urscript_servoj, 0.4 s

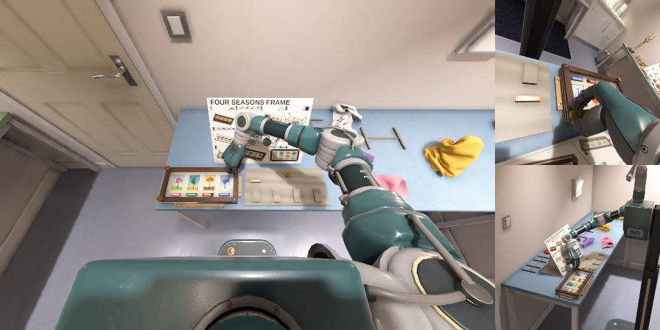R joints 61 15 -89 66 104 -76 -102, 454 49 833, 1 2 -100, -83 56 0, 15, tips 15 33 123, 24 62 125, 7 65 125, -10 43 56, -22 42 51. Torso joints 792. Base. Head 0 62. Camera 118 -2 1494, 47 0 -88, 0 -100 0
servoj([1.0644, 0.2674, -1.5546, 1.1548, 1.8238, -1.3321, -1.7851])
rq_move(215)
set_thumb([0.015, 0.033, 0.123])
set_index([0.024, 0.062, 0.125])
set_middle([0.007, 0.065, 0.125])
set_ring([-0.010, 0.043, 0.056])
set_little([-0.022, 0.042, 0.051])
set_torso([0.792])
set_base([0.000, 0.000, 0.0000])
set_head([0.0006, 1.0812])

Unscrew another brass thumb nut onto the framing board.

servoj([1.1442, 0.0053, -1.7164, 0.9014, 1.7179, -1.6866, -2.4631])
rq_move(254)
set_thumb([0.016, 0.052, 0.116])
set_index([0.022, 0.052, 0.122])
set_middle([0.006, 0.052, 0.120])
set_ring([-0.011, 0.044, 0.055])
set_little([-0.021, 0.042, 0.051])
set_torso([0.793])
set_base([0.000, 0.000, -0.0002])
